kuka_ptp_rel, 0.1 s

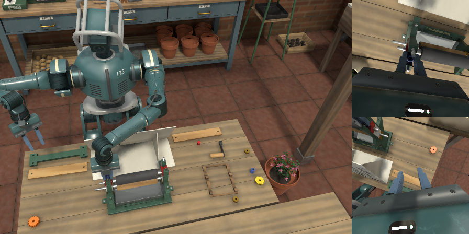R joints 114 87 -88 125 -78 85 11, 383 -327 316, 37 21 -90, 49 -87 -1, 37. L joints 97 -4 -96 56 -81 88 59, 525 -63 205, 0 0 -100, 0 100 0, 18. Torso joints 407. Base. Camera 1301 -16 1372, -66 20 -73, 24 97 5

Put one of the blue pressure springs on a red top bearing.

L: GRIP(30.3)
